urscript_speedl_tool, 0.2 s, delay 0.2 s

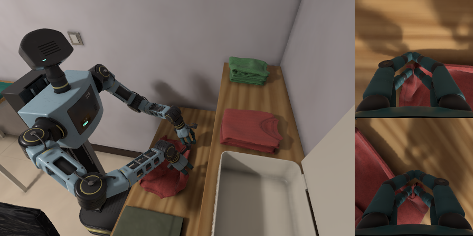R 10 841 552, 41 89 16, 57 -12 -81, 0, tips 18 -3 131, 19 6 132, -19 7 132, -19 -9 132. L 38 870 741, 42 90 -10, -25 0 -97, 0, tips 18 2 131, 19 -7 133, -19 -10 131, -19 7 132. Base. Camera 921, -3 67 74, 100 5 0

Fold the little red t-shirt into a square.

speedl(in_tool([-0.029, -0.050, -0.042, -0.10, 0.11, -0.02]), a=5) # right
rq_move(255) # right
set_thumb([0.000, 0.000, 0.000]) # right
set_index([0.000, 0.000, 0.000]) # right
set_middle([0.000, 0.000, 0.000]) # right
set_ring([0.000, 0.000, 0.000]) # right
speedl(in_tool([-0.026, -0.001, -0.030, 0.02, 0.34, 0.01]), a=5) # left
rq_move(255) # left
set_thumb([0.000, 0.000, 0.000]) # left
set_index([0.000, 0.000, 0.000]) # left
set_middle([0.000, 0.000, 0.000]) # left
set_ring([0.000, 0.000, 0.000]) # left
set_base([0.000, 0.000, 0.00])
